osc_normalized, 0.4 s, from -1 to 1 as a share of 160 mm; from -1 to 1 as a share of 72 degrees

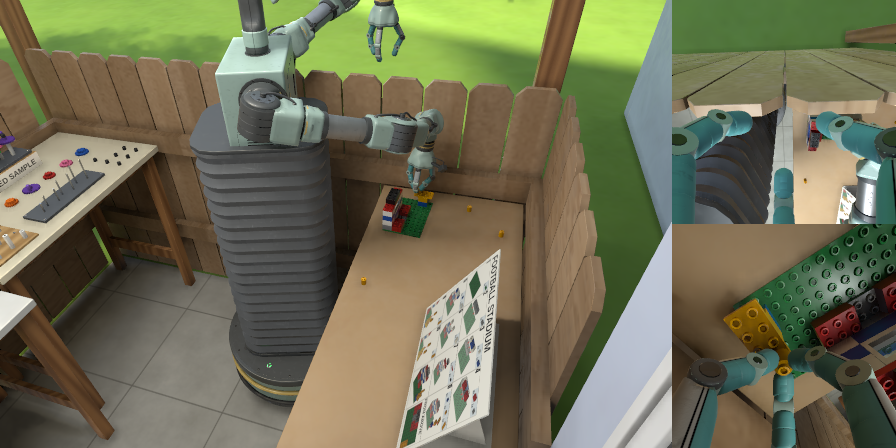R 491 77 77, -10 -7 -99, -99 -12 11, 10, tips 0 -14 146, 11 6 146, -11 6 147. L 381 271 476, -1 0 -100, 99 17 -1, 60, tips 0 38 146, 33 -19 147, -33 -19 147. Base. Camera 247 -1236 1014, -3 77 -64, 100 -1 -5

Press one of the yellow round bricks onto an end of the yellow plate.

[-0.008, -0.012, 0.000, 0.000, 0.000, 0.000, 1.00, 0.000, 0.000, 0.000, 0.000, 0.000, 0.000, 0.000, 0.000, 0.000, 0.000, 0.000, 0.000, 0.000, 0.000, 0.000, 0.16, 0.000, 0.000, 0.000, 0.000, 0.000, 0.000, 0.000, 0.000, 0.000, 0.000, 0.000, 0.000]
